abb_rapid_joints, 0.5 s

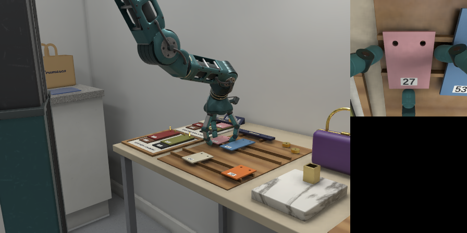R joints -23 20 56 40 -61 103, 453 223 824, 0 0 -100, -10 -99 0, 70, tips 0 -43 152, 38 22 153, -37 21 152. Torso joints 825. Base. Camera 4 -830 1193, 26 93 -24, 96 -28 -4
MoveAbsJ [-22.7,20.0,56.2,39.9,-61.0,103.5], vmax, fine, tool0;
g_MoveTo 69.8;
Set_thumb [0.0,-43.4,152.2];
Set_index [37.6,21.7,152.5];
Set_middle [-37.1,21.4,152.1];
Set_torso [824.9];
Set_base [0.0,0.0,0.0];

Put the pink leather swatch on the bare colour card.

MoveAbsJ [-22.7,20.0,56.3,39.9,-61.0,103.4], vmax, fine, tool0;
g_MoveTo 47.3;
Set_thumb [0.0,-36.4,151.9];
Set_index [30.7,17.6,151.7];
Set_middle [-31.5,18.4,152.1];
Set_base [0.1,0.0,0.0];
